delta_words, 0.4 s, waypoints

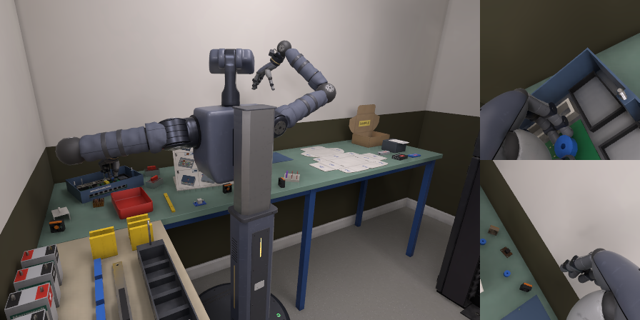R 125 85 1530, 0 100 0, -84 0 55, 96, tips 15 -12 123, 21 106 124, 4 106 125, -13 107 122, -28 104 102. L -616 506 1267, 0 100 -1, 72 0 -70, 17, tips 14 -29 124, 25 -61 126, 6 -61 125, -10 -43 56, -22 -42 51. Base. Camera 547, 0 31 95, 100 -1 0

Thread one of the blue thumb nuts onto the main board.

R away 1t500500500 L right 1 down 1 near 1 cw 36 close 14t504473490i496517493m499511495r500500500l501501501 B500500500
